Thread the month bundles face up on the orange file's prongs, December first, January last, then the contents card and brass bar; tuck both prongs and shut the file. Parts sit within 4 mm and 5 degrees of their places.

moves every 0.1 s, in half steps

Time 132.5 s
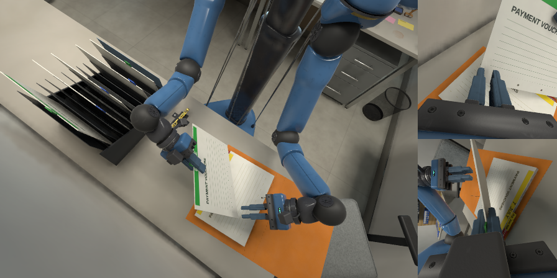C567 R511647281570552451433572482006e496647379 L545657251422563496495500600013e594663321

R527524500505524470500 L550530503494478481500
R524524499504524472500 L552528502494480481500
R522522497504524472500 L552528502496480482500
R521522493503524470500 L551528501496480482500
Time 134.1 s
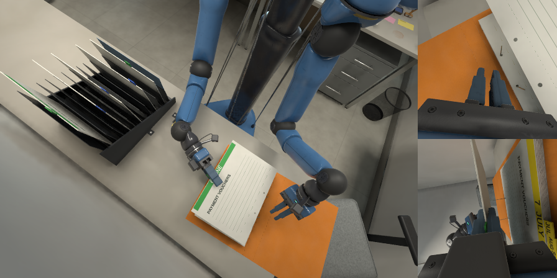C567 R527665273560513421488599508006e509663397 L578673249461584462458520588013e597669337

R512498491498500498500
R523500482495500497500
R523502482
R516504490
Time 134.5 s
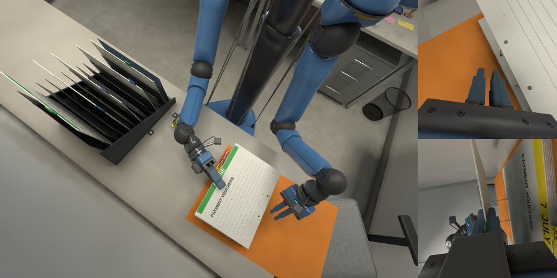C567 R530665270560511421489599506006e510662395 L578673249461584462458520588013e597669337

R507506496
R502512502
R500522502
R500534500
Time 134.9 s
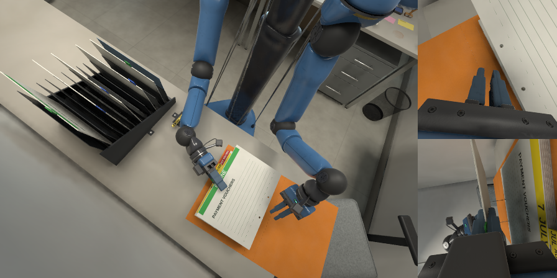C567 R531668270560511421489599506006e510662395 L578673249461584462458520588013e597669337

R500542500
R500546500
R500540500502500502500
R500528502
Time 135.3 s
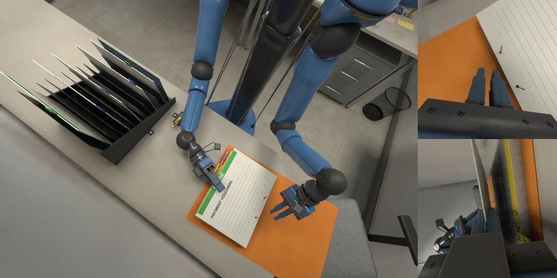C567 R531678270560512421488599506006e510661394 L578673249461584462458520588013e597669337

R500514502
hold
hold
R500500500498500500516
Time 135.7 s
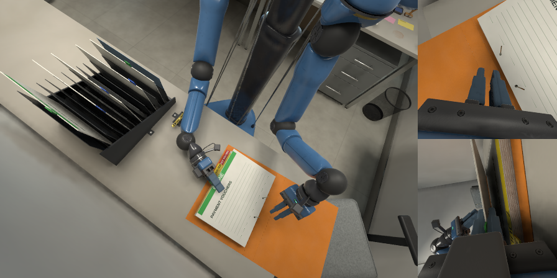C567 R531680270560513421488599507006e510661394 L578673249461584462458520588013e597669337

hold
R500498502
hold
hold
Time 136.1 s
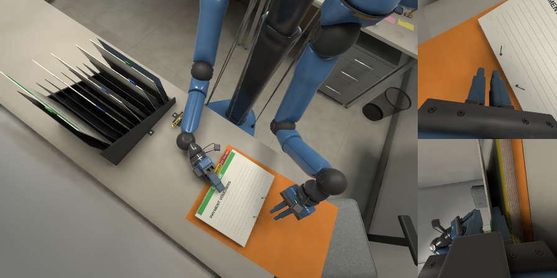C567 R531680270560512421488599506022e510661394 L578673249461584462458520588013e597669337

hold
R498500500502500502500
R495502503509498512500
R487500507514498526500
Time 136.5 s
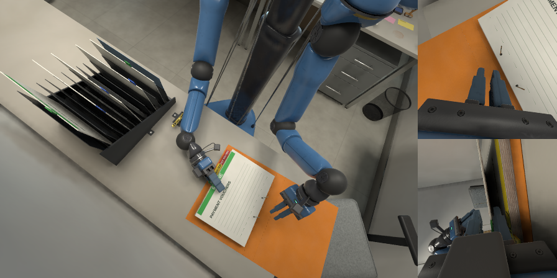C567 R531680270560517422484598509022e510661394 L578673249461584462458520588013e597669337

R471500517515500531500
R453500527515502529500 L497498503
R429500539510502518500 L484494512501504504500
R416498546 L470490521502506508500
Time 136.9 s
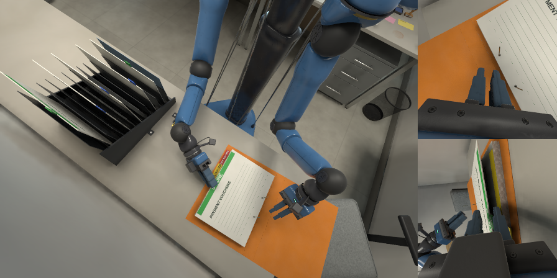C567 R521680276554536424466592519022e508663398 L576673250460584463458519589013e597670337

R426494537499494506500 L456488531503510512500
R448486522498490511500 L447486539504512516500
R469480507498486517500 L441484546506514517500
R483476498497482521500 L436484554506516519500
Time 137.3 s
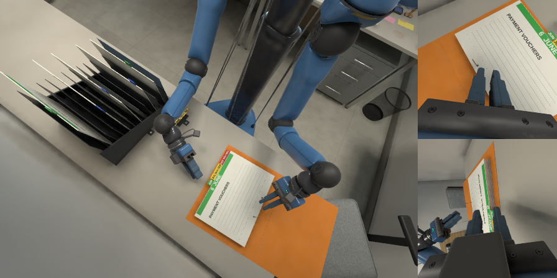C567 R508678282556540428457589516022e503663399 L565670258449580470464512593013e596671340

R488470491496480526500 L432482561507518521500
R491466486496478526500 L429482566507520521500
R494462483496476526500 L425482568509522522500
R493460479496474528500 L424480573509522522500
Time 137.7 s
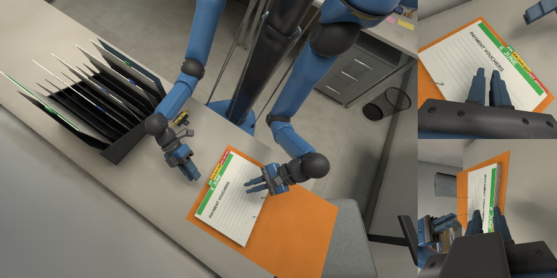C567 R506671279559549436439579505022e499657390 L550666273433572483477502597013e594672346

R493456477496472528500 L425478575510522524500
R490452476494472526500 L423478577510522524500
R486450476494474526500 L424478579510524524500
R482448477496474526500 L424476579510524524500
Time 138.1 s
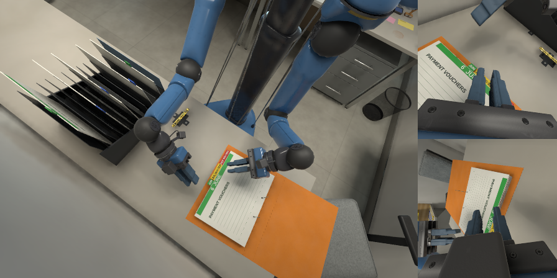C567 R504660274560559446425565488022e495646378 L533661290420560500495493600013e593673353

R479446478496472526500 L424476579512524524500
R471444480493472524500 L424476579512524524500
R463444484491472523500 L426476579510524524500
R457444489491470523500 L426476581510524524500
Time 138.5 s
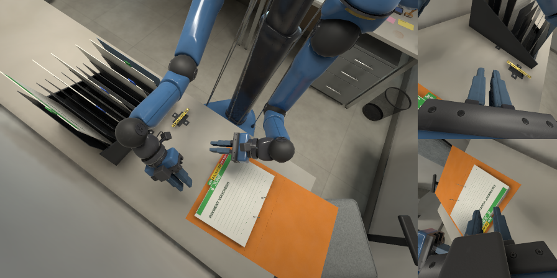C567 R497648269559568456419549468022e490630367 L517656308413545520514485598013e593674358

R450442495493470522500 L428476578510522524500
R444442498490472521500 L429478576509522522500
R443442501490470521500 L431478573509522522500
R442444505490470521500 L432478571509520522500
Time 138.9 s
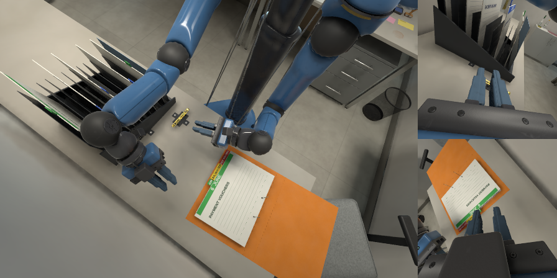C567 R486636269556575465422533446022e484611361 L502651325411528537533482592013e593674361

R441446510488472521500 L434480569509518521500
R443450513488472521500 L435482566508518519500
R446450516488472521500 L438482561508516517500
R449452518488474521500 L441484557506514515500
